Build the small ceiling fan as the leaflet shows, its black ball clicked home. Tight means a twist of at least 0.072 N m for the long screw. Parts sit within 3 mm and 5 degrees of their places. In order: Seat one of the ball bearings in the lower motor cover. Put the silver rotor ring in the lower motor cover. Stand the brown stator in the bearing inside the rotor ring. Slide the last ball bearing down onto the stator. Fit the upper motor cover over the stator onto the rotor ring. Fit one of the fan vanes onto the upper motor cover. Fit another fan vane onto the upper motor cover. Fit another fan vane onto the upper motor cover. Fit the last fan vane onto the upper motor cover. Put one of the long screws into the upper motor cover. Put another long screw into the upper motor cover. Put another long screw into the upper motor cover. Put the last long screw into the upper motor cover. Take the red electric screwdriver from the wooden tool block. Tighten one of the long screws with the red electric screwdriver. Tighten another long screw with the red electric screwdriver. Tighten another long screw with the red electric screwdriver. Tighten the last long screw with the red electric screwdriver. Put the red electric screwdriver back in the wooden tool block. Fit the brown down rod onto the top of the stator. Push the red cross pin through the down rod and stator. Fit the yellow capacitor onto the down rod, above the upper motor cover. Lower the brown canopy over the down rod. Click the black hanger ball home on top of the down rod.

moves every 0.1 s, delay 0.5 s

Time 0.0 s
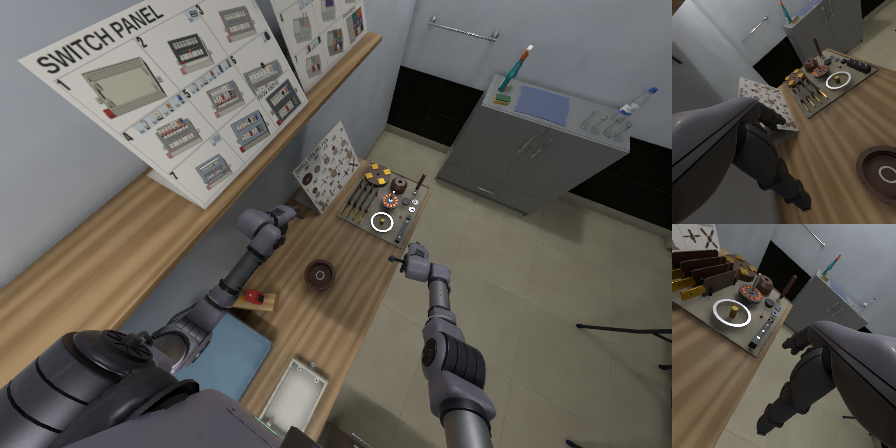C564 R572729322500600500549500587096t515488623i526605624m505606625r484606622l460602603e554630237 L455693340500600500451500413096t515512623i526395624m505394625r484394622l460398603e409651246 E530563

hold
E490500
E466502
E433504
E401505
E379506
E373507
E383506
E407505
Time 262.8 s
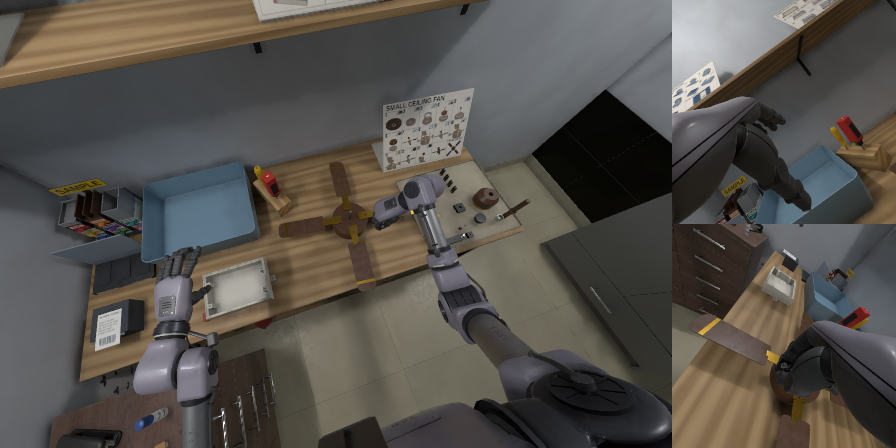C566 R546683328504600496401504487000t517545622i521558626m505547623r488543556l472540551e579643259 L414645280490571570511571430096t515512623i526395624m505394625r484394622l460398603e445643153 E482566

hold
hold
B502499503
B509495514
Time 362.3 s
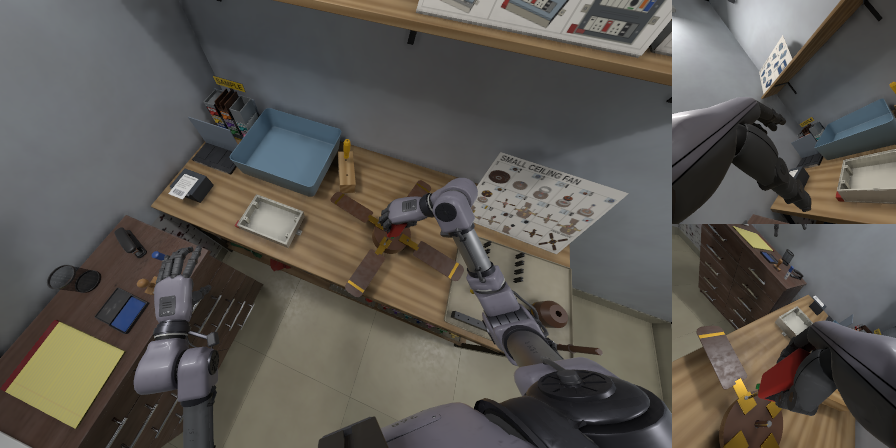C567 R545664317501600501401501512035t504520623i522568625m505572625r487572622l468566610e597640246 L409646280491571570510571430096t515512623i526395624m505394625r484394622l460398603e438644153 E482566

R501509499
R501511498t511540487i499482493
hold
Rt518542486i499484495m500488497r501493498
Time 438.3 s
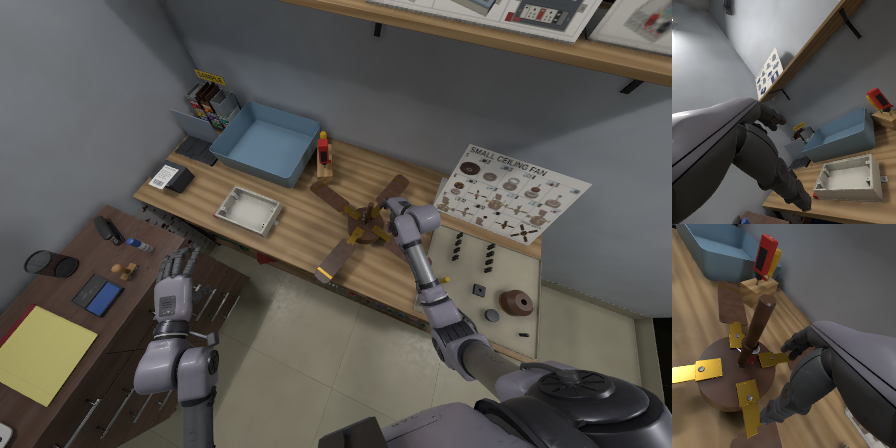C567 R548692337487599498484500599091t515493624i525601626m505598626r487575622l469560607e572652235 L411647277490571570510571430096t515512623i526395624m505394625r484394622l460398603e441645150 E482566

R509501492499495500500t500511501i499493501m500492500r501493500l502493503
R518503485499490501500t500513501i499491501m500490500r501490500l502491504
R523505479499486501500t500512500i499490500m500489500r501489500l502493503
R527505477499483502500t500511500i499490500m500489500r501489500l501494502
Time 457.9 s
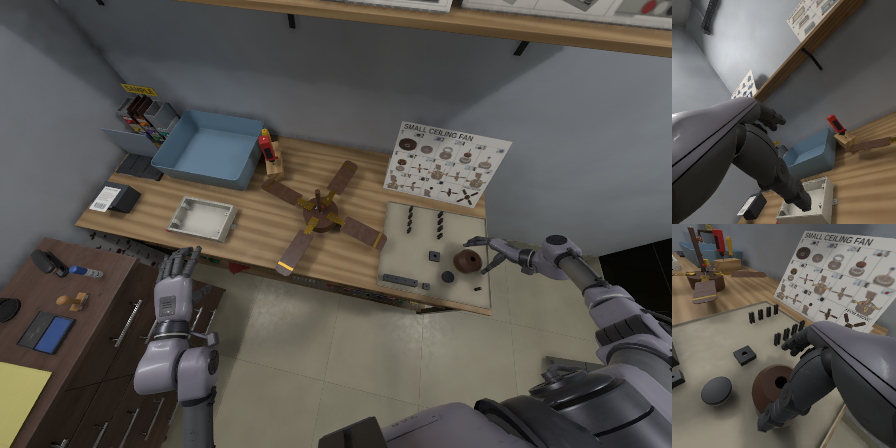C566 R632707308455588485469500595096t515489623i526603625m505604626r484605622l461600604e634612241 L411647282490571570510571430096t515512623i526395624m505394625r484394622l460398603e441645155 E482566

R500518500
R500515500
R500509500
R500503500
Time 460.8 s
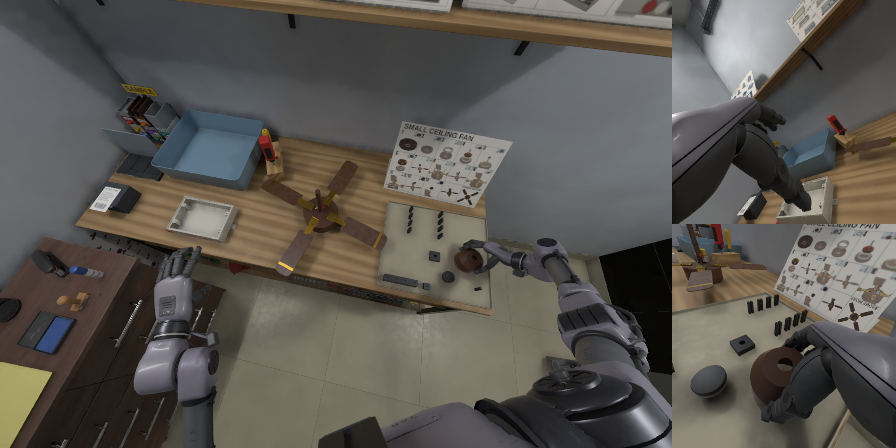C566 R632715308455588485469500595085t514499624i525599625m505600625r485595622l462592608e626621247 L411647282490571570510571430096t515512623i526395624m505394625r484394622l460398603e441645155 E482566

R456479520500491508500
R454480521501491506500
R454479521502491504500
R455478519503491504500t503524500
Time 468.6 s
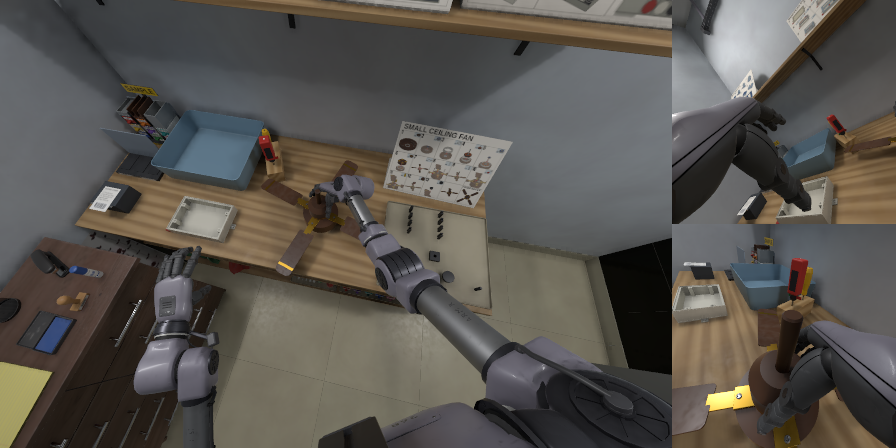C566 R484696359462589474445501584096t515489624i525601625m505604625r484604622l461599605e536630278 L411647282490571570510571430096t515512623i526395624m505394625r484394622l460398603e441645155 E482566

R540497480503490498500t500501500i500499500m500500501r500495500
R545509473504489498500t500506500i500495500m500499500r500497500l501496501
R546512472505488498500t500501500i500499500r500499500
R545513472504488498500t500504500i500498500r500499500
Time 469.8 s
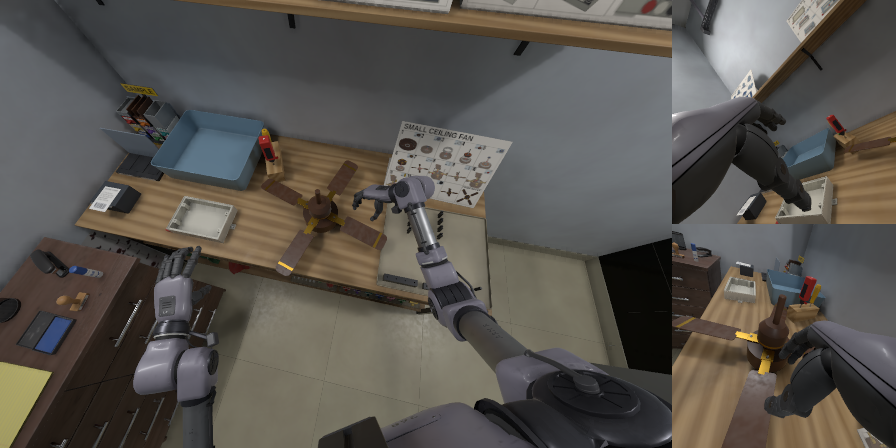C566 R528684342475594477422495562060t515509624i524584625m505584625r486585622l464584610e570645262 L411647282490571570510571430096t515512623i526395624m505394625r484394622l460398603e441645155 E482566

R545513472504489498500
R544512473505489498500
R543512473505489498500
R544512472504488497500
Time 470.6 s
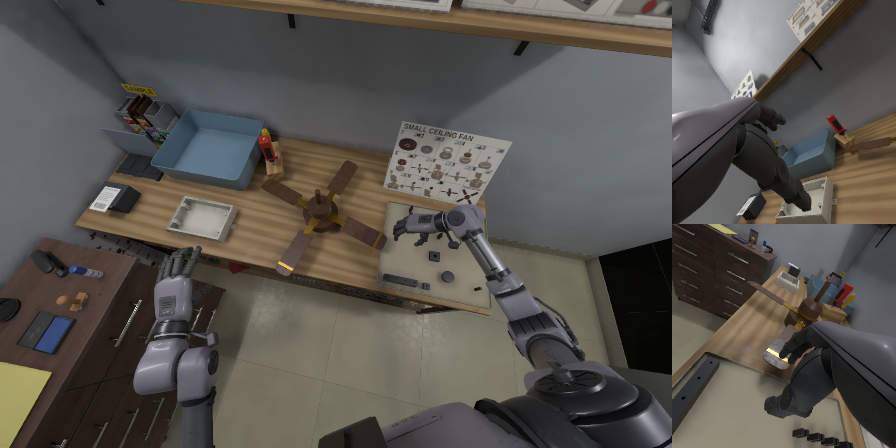C566 R567695319489598486405494531060t515509624i524584625m505584625r486585622l464584610e610637244 L411647282490571570510571430096t515512623i526395624m505394625r484394622l460398603e441645155 E482566

R544515473504489497500
R540518474504490498500
R536522477504491498500
R525522484503493498500
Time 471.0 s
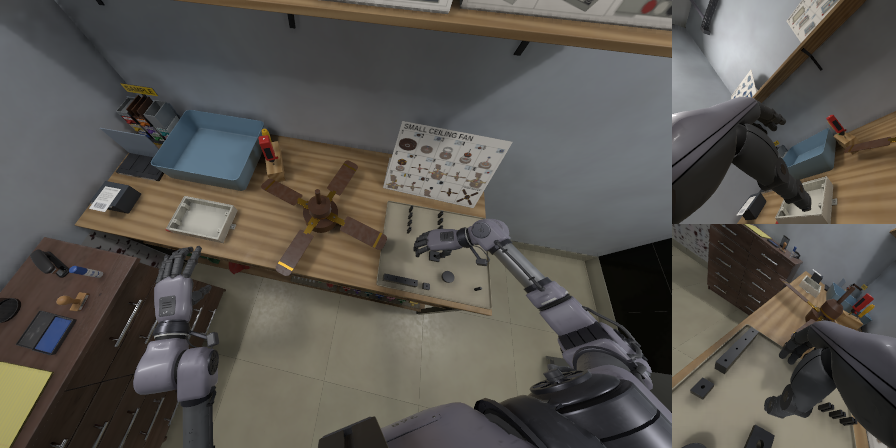C566 R586700307494600492401496515060t515509624i524584625m505584625r486585622l464584610e626624238 L411647282490571570510571430096t515512623i526395624m505394625r484394622l460398603e441645155 E482566

R513520492
R505513497
hold
hold
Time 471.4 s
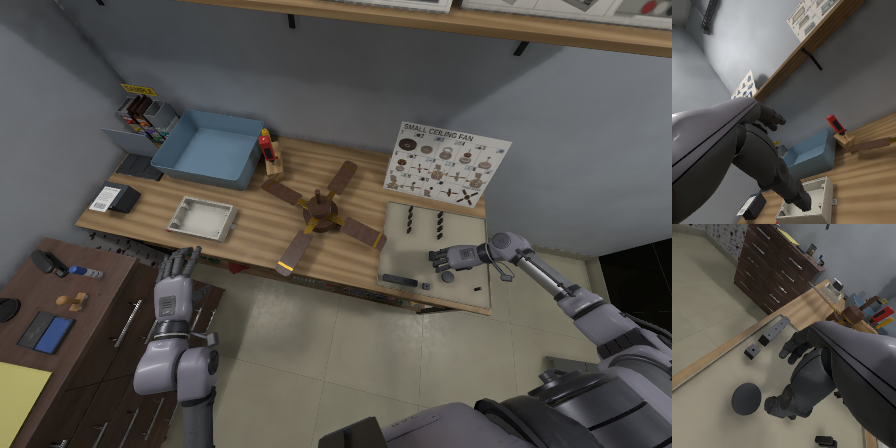C566 R605707296499600498400499499060t515509624i524584625m505584625r486585622l464584610e634613235 L411647282490571570510571430096t515512623i526395624m505394625r484394622l460398603e441645155 E482566

R500500500500499500500
R499500500
R499500500500500500500
R500501500
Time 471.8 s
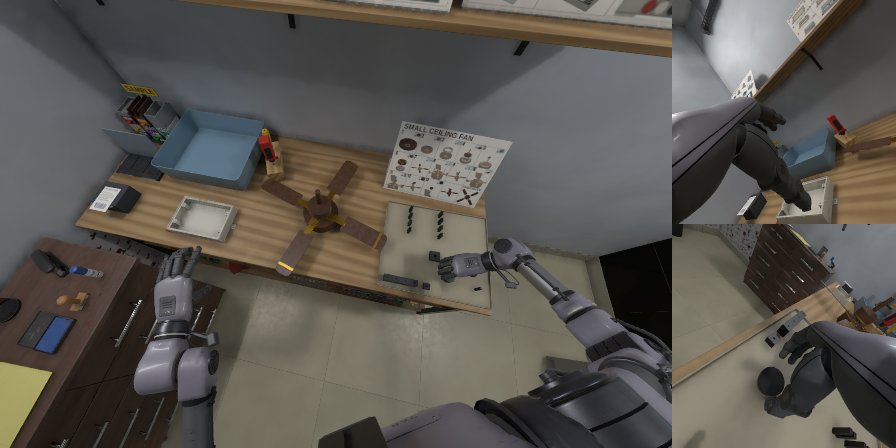C566 R610714293500600500400500494060t515509624i524584625m505584625r486585622l464584610e632617233 L411647282490571570510571430096t515512623i526395624m505394625r484394622l460398603e441645155 E482566

R500507500
R499514500
R498517499
R499515499
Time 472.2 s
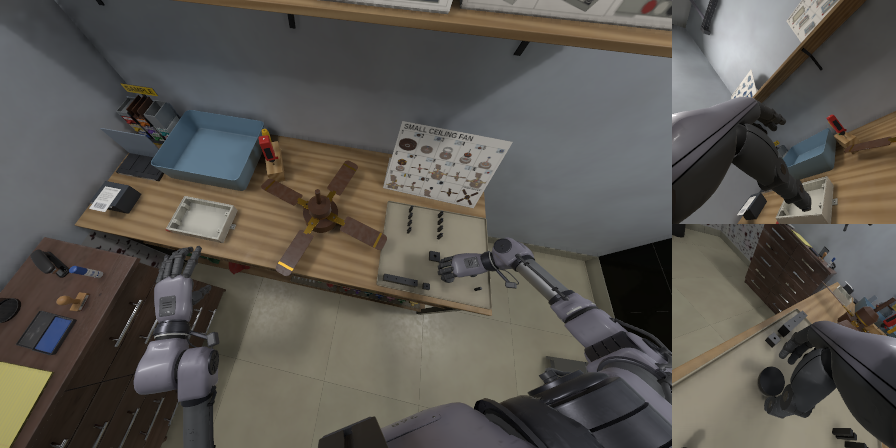C566 R610714293500600500400500494060t515509624i524584625m505584625r486585622l464584610e632618233 L411647282490571570510571430096t515512623i526395624m505394625r484394622l460398603e441645155 E482566

R500509500
hold
hold
hold
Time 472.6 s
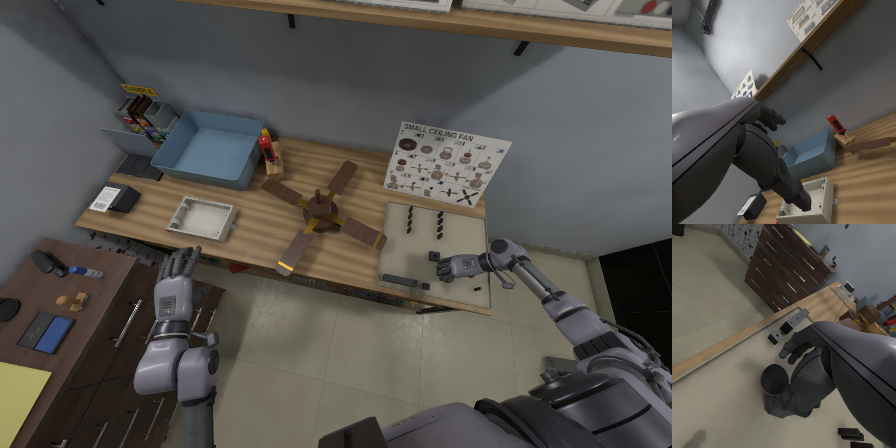C566 R610718293500600500400500494060t515509624i524584625m505584625r486585622l464584610e629621233 L411647282490571570510571430096t515512623i526395624m505394625r484394622l460398603e441645155 E482566

hold
hold
R501500501
hold
hold
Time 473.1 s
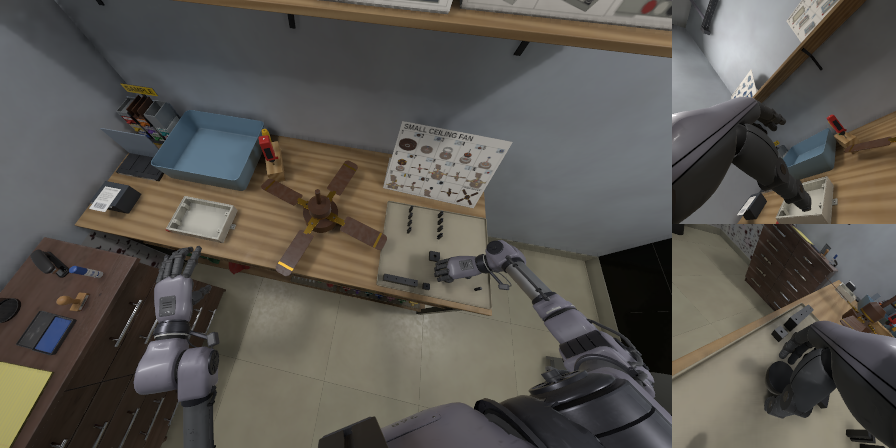C566 R610722292500600500400500494060t515509624i524584625m505584625r486585622l464584610e626625234 L411647282490571570510571430096t515512623i526395624m505394625r484394622l460398603e441645155 E482566

hold
Rt500502500i500498500m500498500r500498500l500499500
Rt500505500i499495500m500495500r500495500l501496500
Rt500509500i499491500m500492500r501492500l501493500
Rt500511500i499489500m500490500r501490500l502491500
Rt500511500i499489500m500489500r501489500l502490500
Rt500510500i500495500m500490500r501490500l502490500
Rt501505499m500499499r500495500l501495500
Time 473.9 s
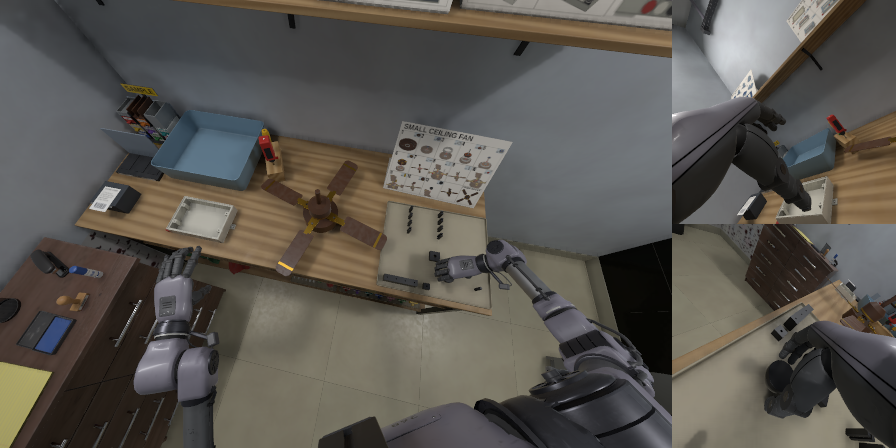C566 R610722293500600500400500494060t515509624i524584625m505584625r486584622l464584610e626625234 L411647282490571570510571430096t515512623i526395624m505394625r484394622l460398603e441645155 E482566

Rt502522495i499490498m500496498
Rt503536488i499481495m500492497
Rt504539485i498478493m500489496
Rt505540485i498475493m500485496
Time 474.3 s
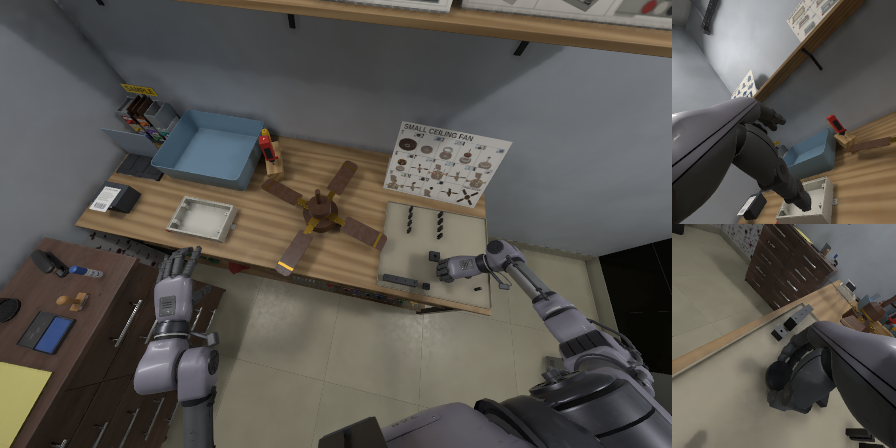C566 R610722293500600500400500494041t515518625i523574626m505574626r487573622l466574610e626625234 L411647282490571570510571430096t515512623i526395624m505394625r484394622l460398603e441645155 E482566

Rt506538485i498474492m500484495r500497500l501497500
hold
hold
hold
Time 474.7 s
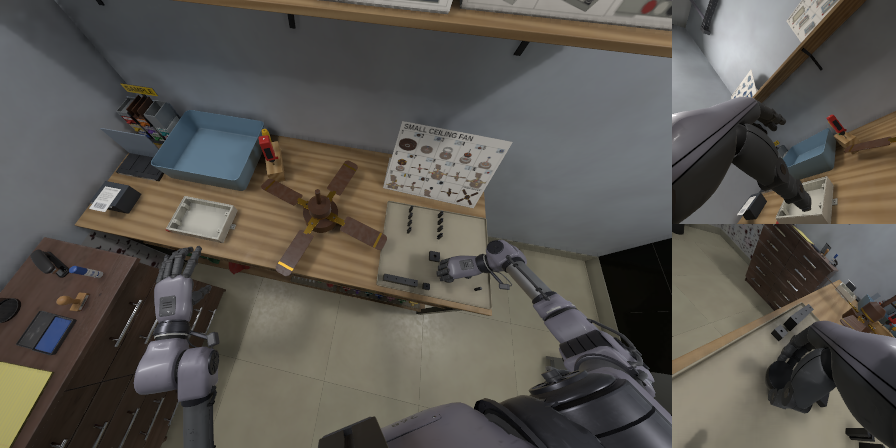C566 R610721293500600500400500494038t514521624i523574626m505574625r487568622l467569610e626625234 L411647282490571570510571430096t515512623i526395624m505394625r484394622l460398603e441645155 E482566

hold
hold
R499501500
hold
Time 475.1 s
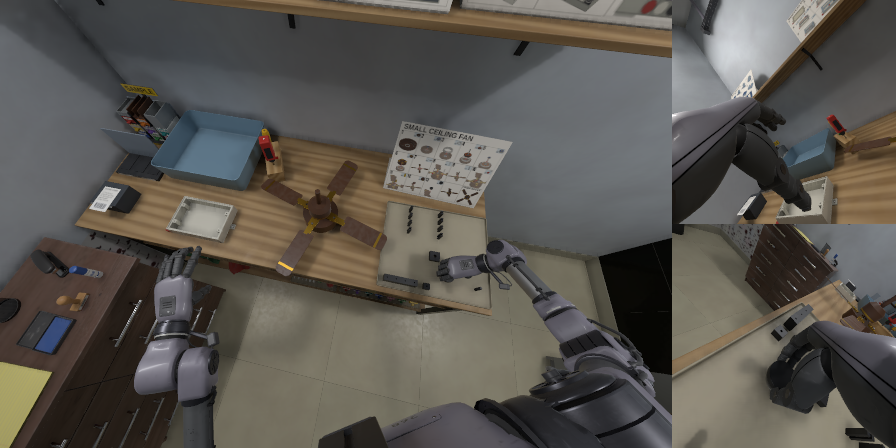C566 R610721293500600500400500494037t513522624i523574626m505575626r488566622l468567610e626625234 L411647282490571570510571430096t515512623i526395624m505394625r484394622l460398603e441645155 E482566

hold
R499489500t507538485
R499477501
R499467507500499501500
R497465515501496504500
R493468528502492507500
R490472539503489508500
R486476543503489508500
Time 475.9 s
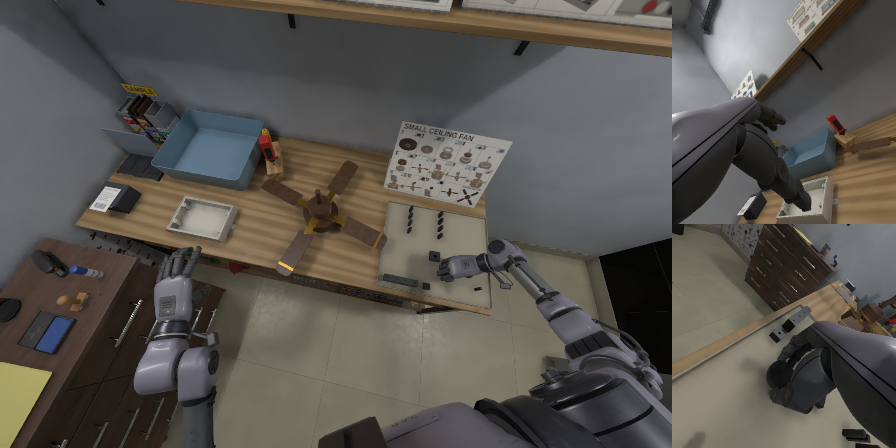C566 R609718293500600500400500494037t514522624i523574626m505575626r488566622l468566610e628623234 L411647282490571570510571430096t515512623i526395624m505394625r484394622l460398603e441645155 E482566

R482478543502490508500
R476479540501492507500
R468481536501494505500
R463484530500496503500
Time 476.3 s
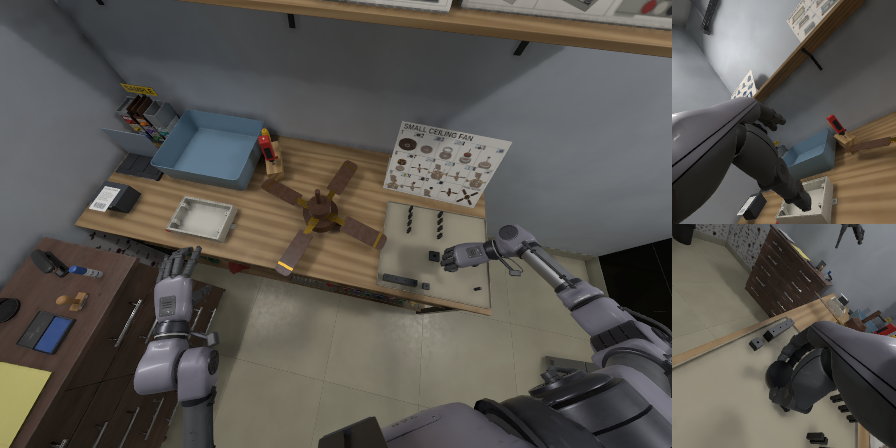C566 R607704302493600502401494485037t514522624i523574626m505574626r488565622l468566610e633614238 L411647282490571570510571430096t515512623i526395624m505394625r484394622l460398603e441645155 E482566

R459485527499498501500
R457487524
R454488522499500500500
R452488521498501500500t507538485
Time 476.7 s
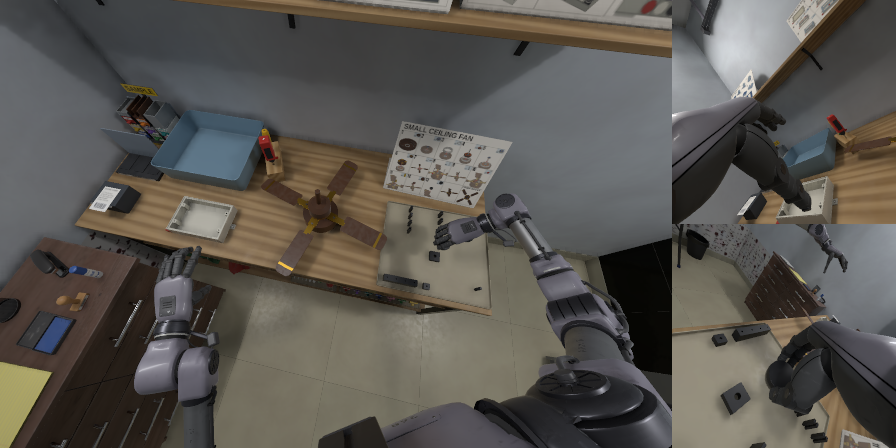C566 R598694320482598503406483472037t514522624i523574626m505574626r488565622l468566610e623622252 L411647282490571570510571430096t515512623i526395624m505394625r484394622l460398603e441646155 E482566

R453488521498501500500
R453488521498501500500
R454488520498501499500
R452488520
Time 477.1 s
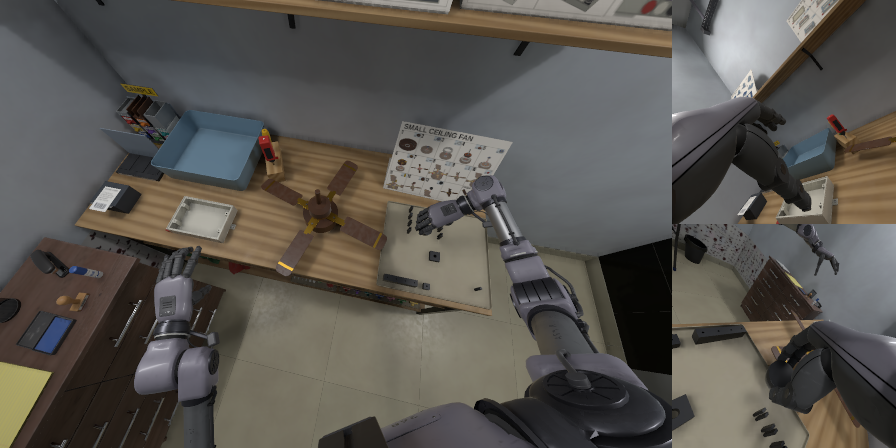C566 R580688331480598502407482469037t514522624i523574626m505574626r488565622l468566610e611628261 L411647282490571570510571430096t515512623i526395624m505394625r484394622l460398603e441646156 E482566

R454488520499501500500
R454488521498501500500
R454488521498501499500
R452488521498501499500
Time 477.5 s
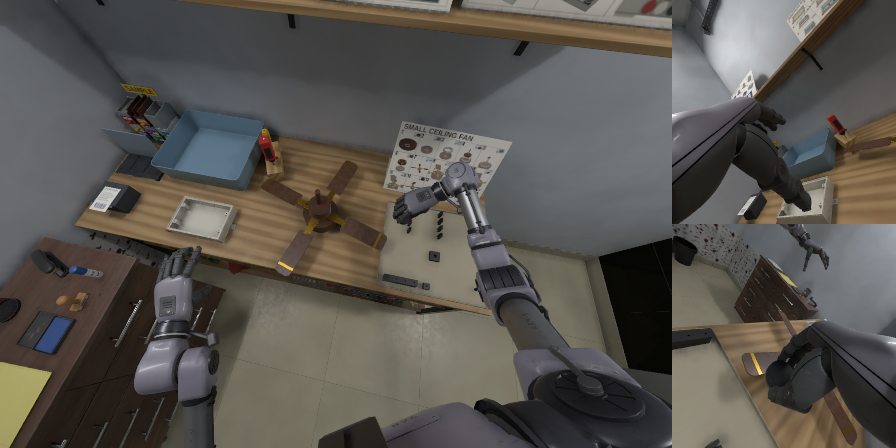C566 R559683339480598499406481471037t516522624i523574626m505574626r488565622l468566610e595633270 L411647282490571570510571430096t515512623i526395624m505394625r484394622l460398603e441646156 E482566

R453488520
R454488520499501500500
R454488520499501499500
R452486520499501499500
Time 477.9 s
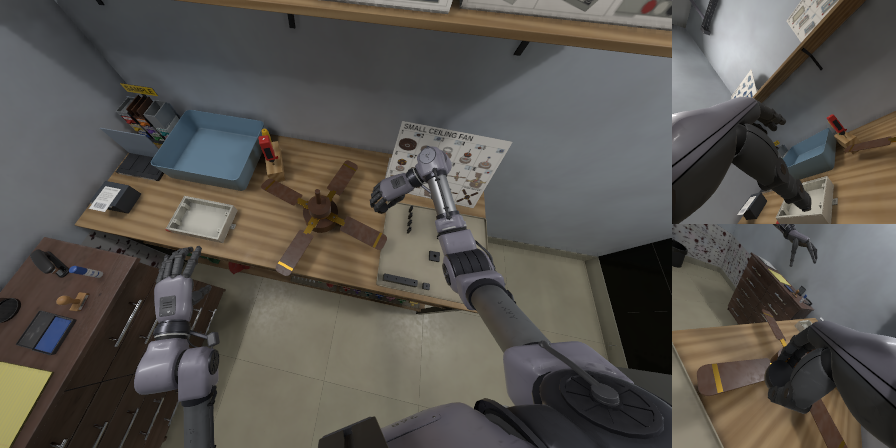C566 R539678348481598496406481473037t516522624i523574626m505574626r488565622l468566610e577633279 L411647282490571570510571430096t515512623i526395624m505394625r484394622l460398603e441645156 E482566

R452485518499502499500
R453483513499503497500
R454482506500505495500t504538486
R456487498501509493500
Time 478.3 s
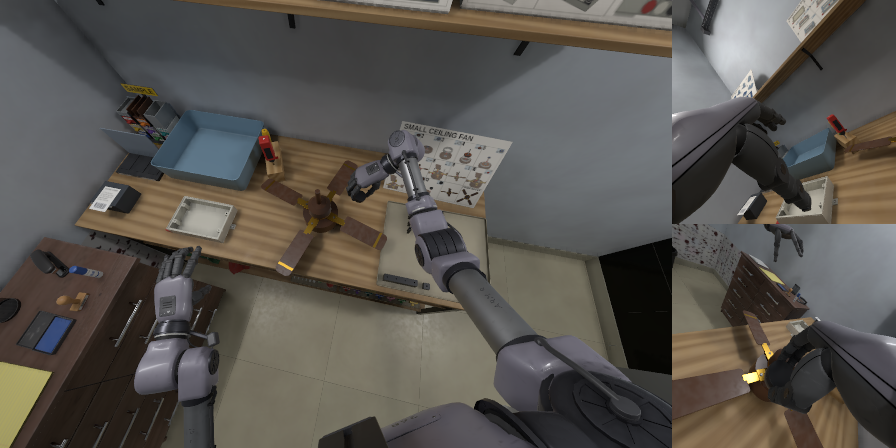C566 R519673357481598494405480475037t516522624i523574626m505574626r488565622l468566610e559625289 L411647282490571570510571430096t515512623i526395624m505394625r484394622l460398603e441646156 E482566

R462496490502512492500
R472501489503510493500
R482503492503508495500
R492503497
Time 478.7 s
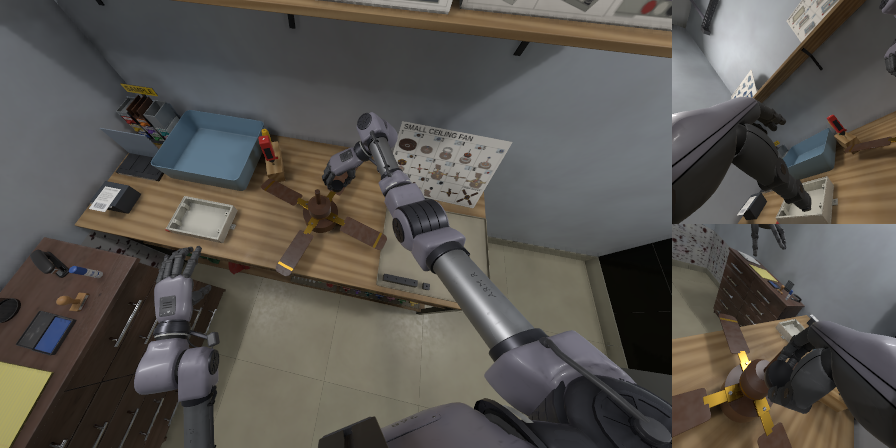C566 R498666363485599492404483478037t516522624i523574626m505574626r488565622l468566610e543608298 L411647282490571570510571430096t515512623i526395624m505394625r484394622l460398603e441645155 E482566

hold
R500500500
hold
hold
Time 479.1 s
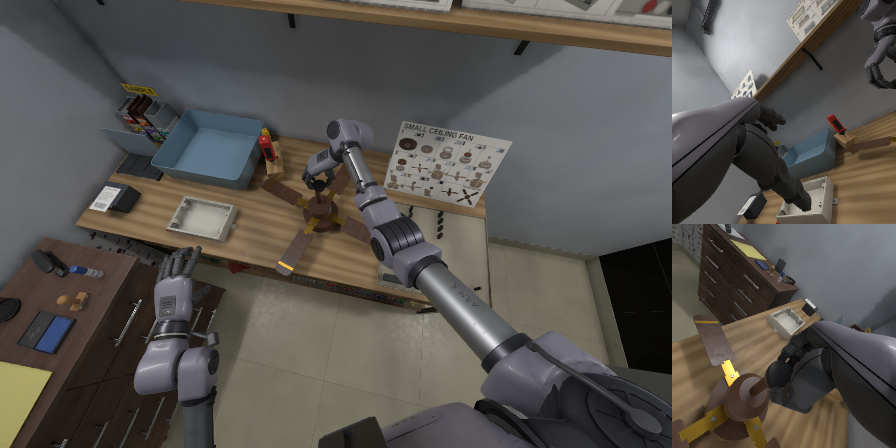C566 R484664360495600497400494492037t515522624i523574626m505574626r488565622l468566610e532614291 L411647282490571570510571430096t515512623i526395624m505394625r484394622l460398603e441645156 E482566

hold
R500501500501500499500
hold
R500500499501500499500
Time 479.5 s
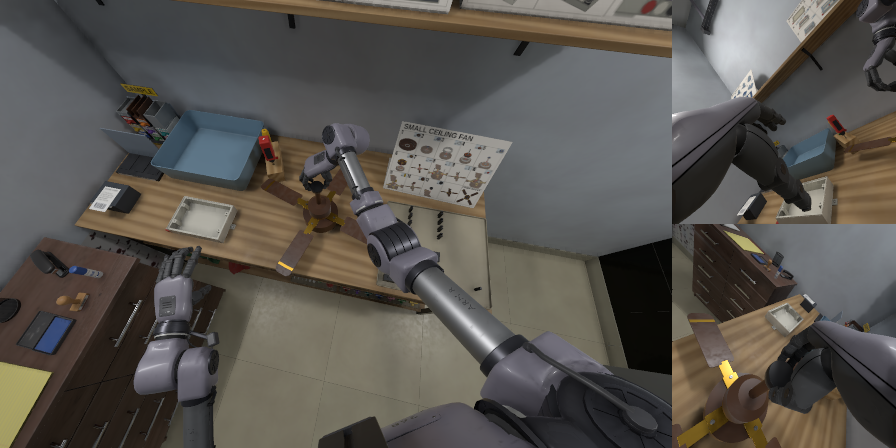C566 R483665359496600498400495495037t515522624i523574626m505574626r488565622l468566610e530616288 L411647282490571570510571430096t515512623i526395624m505394625r484394622l460398603e441645155 E482566

R500500500501500499500
R500501500501500499500
R500500500501500499500
R500500499501500499500
R499503500
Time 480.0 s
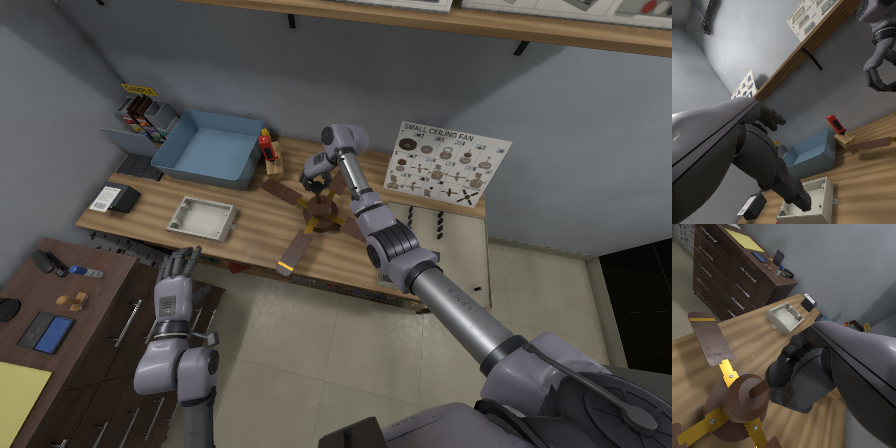C566 R483665359496600499400496495037t515522624i523574626m505574626r488565622l468566610e530617288 L411647282490571570510571430096t515512623i526395624m505394625r484394622l460398603e441645155 E482566

R500505500
R500505500
R500505500
hold
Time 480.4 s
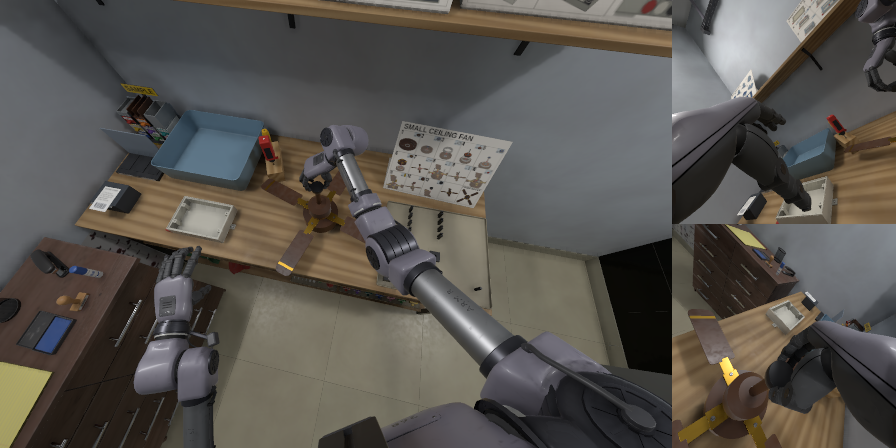C566 R483665359498600500400498495037t515522624i523574626m505574626r488565622l468566610e529617287 L411647282490571570510571430096t515512623i526395624m505394625r484394622l460398603e441645155 E482566

R500501500
hold
hold
R501504499500499499500
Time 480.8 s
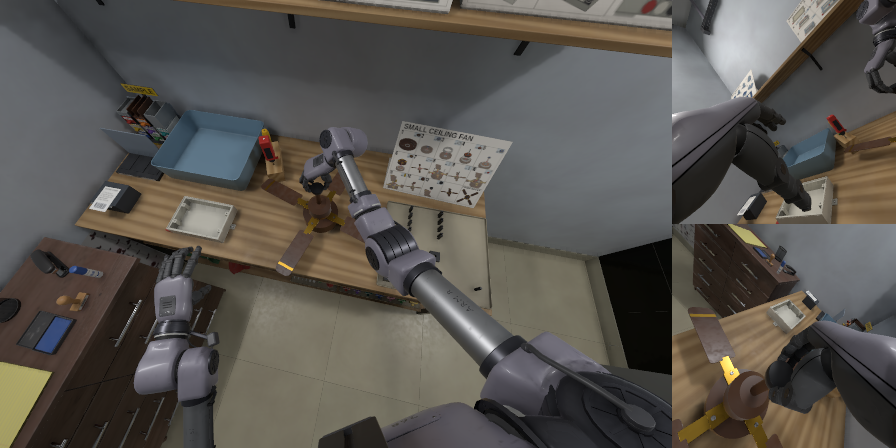C566 R483667359498600500400498495037t515522624i523574626m505574626r488565622l468566610e529618287 L411647282490571570510571430096t515512623i526395624m505394625r484394622l460398603e441645155 E482566

R502508498500499498500
R501509498
R500509499
R501510499
R502513498
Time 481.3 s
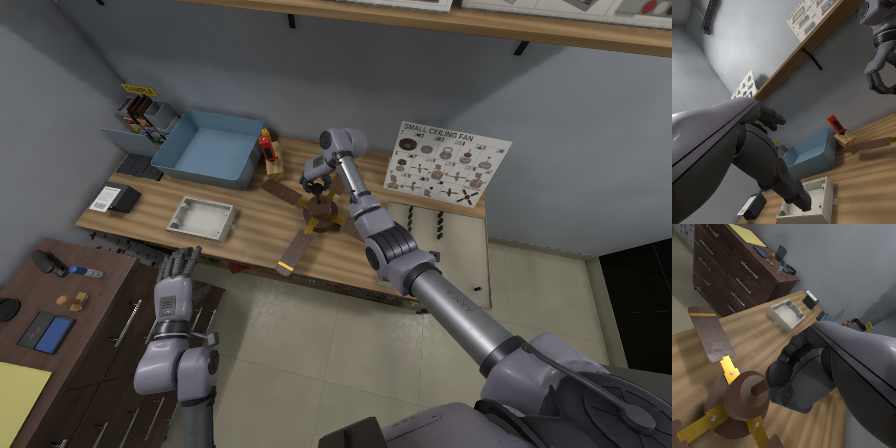C566 R483668359498600501400498495037t515522624i523574626m505574626r488565622l468566610e529618287 L411647282490571570510571430096t515512623i526395624m505394625r484394622l460398603e441645155 E482566

hold
R502512496t504539484i498475493m500486496
hold
hold
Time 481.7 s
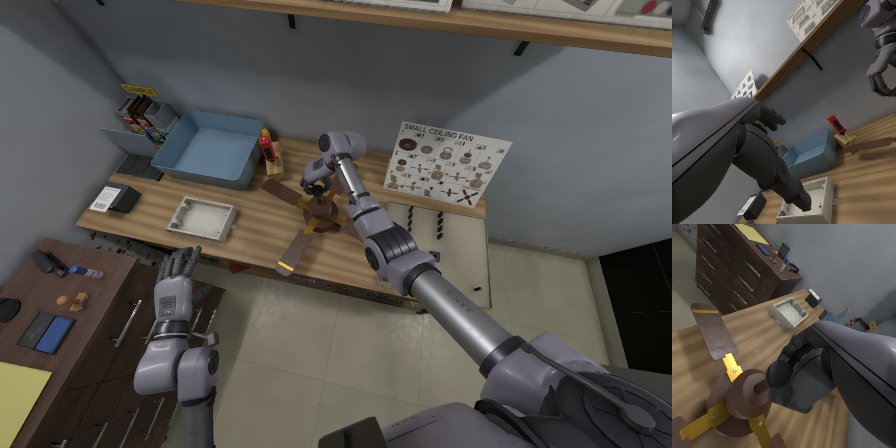C566 R483671359500600501400500494037t515522624i523574626m505574625r488565622l468566610e529617287 L411647282490571570510571430096t515512623i526395624m505394625r484394622l460398603e441645155 E482566

R502507495499501499500
R503503495499502499500
R502499496499502500500
R501496499500502500500
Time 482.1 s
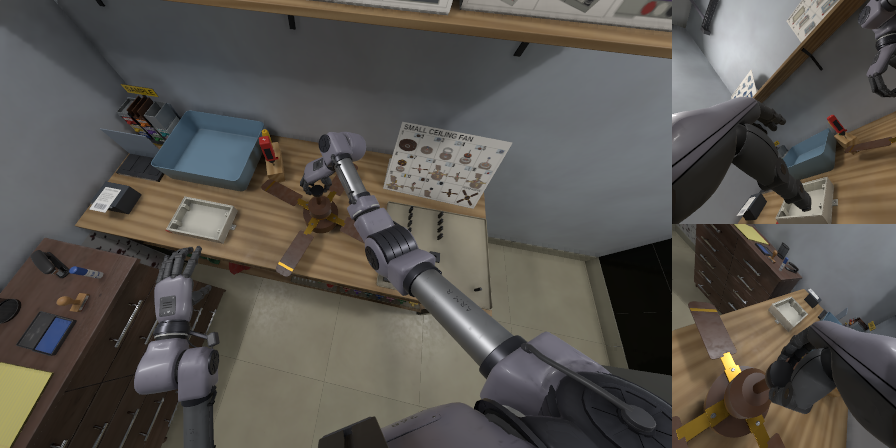C566 R485671359499600501400499494037t514522624i523574626m505574625r488565622l468566610e531617286 L413647282490571570510571430096t515512623i526395624m505394625r484394622l460398603e443646155 E482566

hold
R500497501500501499500
hold
hold
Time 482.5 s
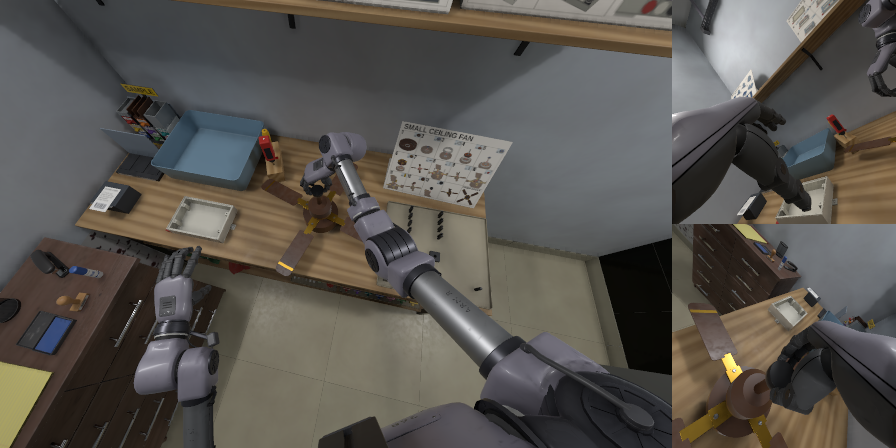C566 R483671358500600501400500496037t513522624i523574626m505575626r488565622l468566610e529618286 L411647282490571570510571430096t515512623i526395624m505394625r484394622l460398603e441645155 E482566

R500500500
R500502499
hold
Rt508539485
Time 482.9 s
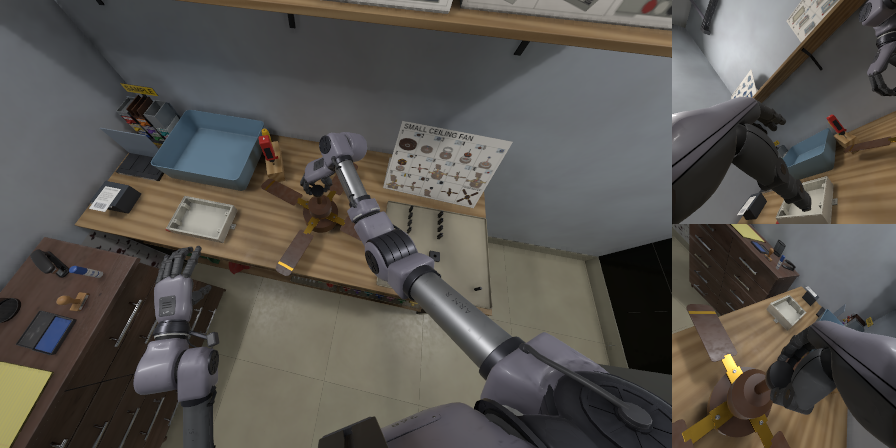C566 R483670358500600500400500498037t513522624i523574626m505575626r488565622l468566610e529619285 L411647282490571570510571430096t515512623i526395624m505394625r484394622l460398603e441645155 E482566

hold
hold
Rt505532490i498480495m500488497
Rt501513498i499492499m500495499
Rt499500500i500501500m500501500
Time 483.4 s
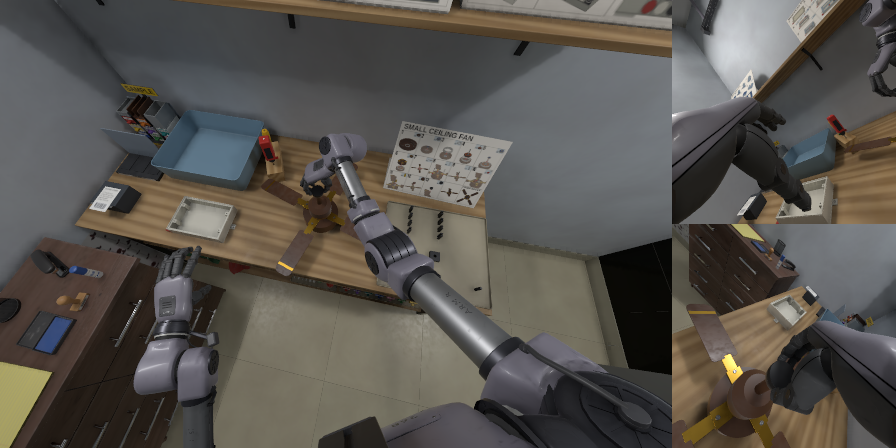C566 R483671358500600501400500498037t512522624i523574626m505575626r488565622l468566610e529620285 L411647282490571570510571430096t515512623i526395624m505394625r484394622l460398603e441645155 E482566

Rt499500500r500501500l500501500
Rt500500499i500501500m500501500r500502500l500502500
Rm500501500
Rt500498500i500502500m500502500r500503500l499503500
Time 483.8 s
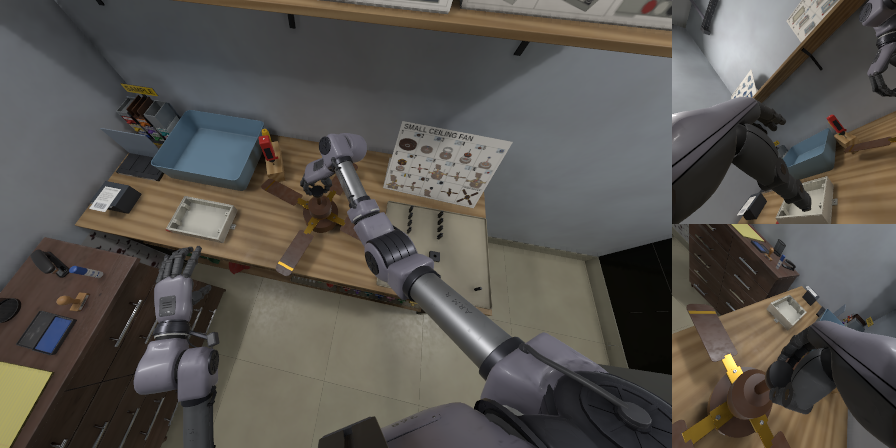C566 R483671358500600501400500498037t514522624i523574626m505575626r488565622l468566610e529620285 L411647282490571570510571430096t515512623i526395624m505394625r484394622l460398603e441645155 E482566

Rt501494500i501506500m500506500r499508500l498507500
Rt502490500i501510499m500509499r499512500l497512500
Rr499512500l498511500
Ri500503500m500504500r499509500l498509499
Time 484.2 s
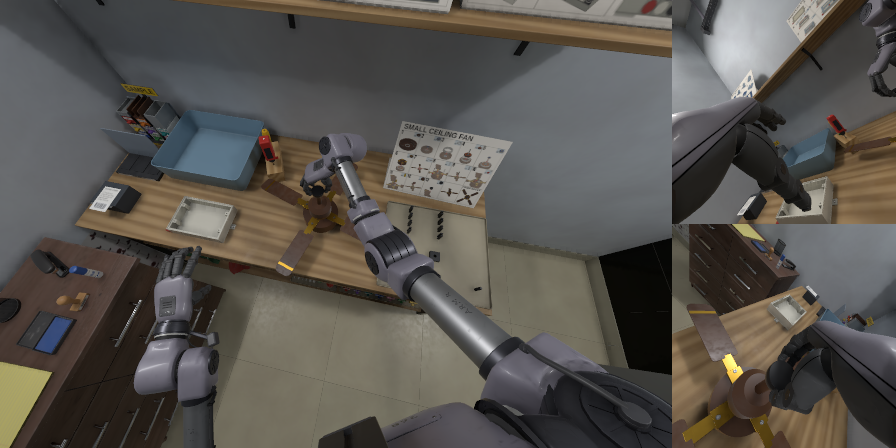C566 R483671358500600501400500498042t513519624i523576626m505576626r487567622l468567610e529620285 L411647282490571570510571430096t515512623i526395624m505394625r484394622l460398603e441645155 E482566

Rt500499500i500499500m500499500
hold
Rt500501501m500498500r500501500l500501500
Ri500499500
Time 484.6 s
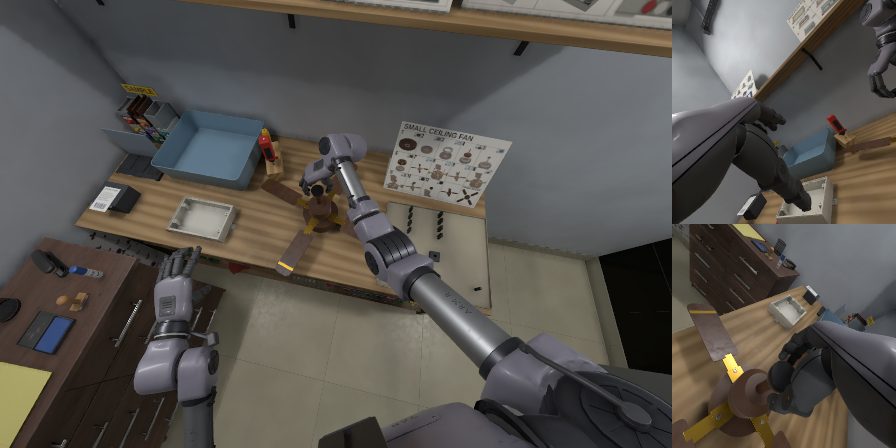C566 R483671358500600501400500498056t514512624i524583625m505584625r487576622l466577610e529620285 L411647282490571570510571430096t515512623i526395624m505394625r484394622l460398603e441645155 E482566

hold
hold
R500492500
R500482500
R500474500500500501500
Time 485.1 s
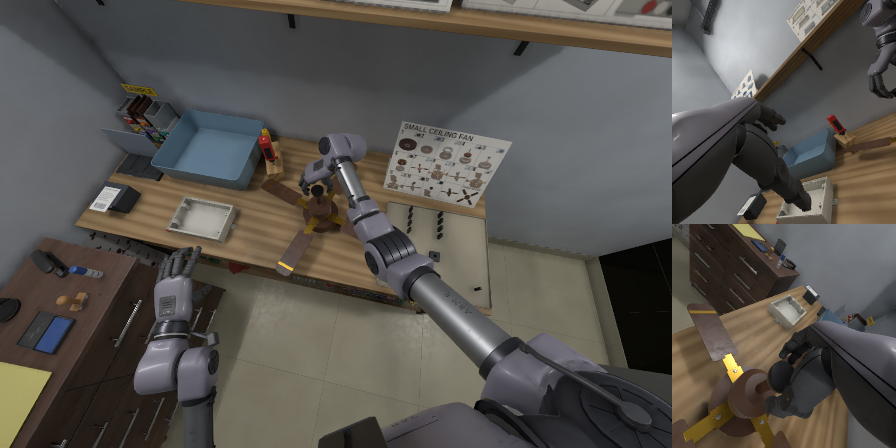C566 R483671358500600501400500498059t515510624i524584625m505584625r486583622l464584609e529620285 L411647282490571570510571430096t515512623i526395624m505394625r484394622l460398603e441645155 E482566

R500471500
R501475500
R500481501
R500490501
R500496500
